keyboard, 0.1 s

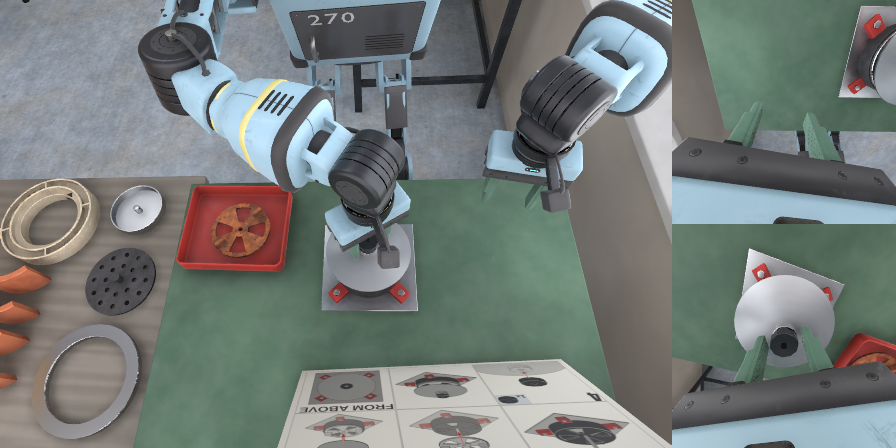R 4 607 272, 0 100 1, -87 0 -49, 44. L 223 565 323, -1 100 0, -97 -1 24, 54. Base. Camera 1569, -7 89 45, 100 8 0

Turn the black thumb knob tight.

R> x40
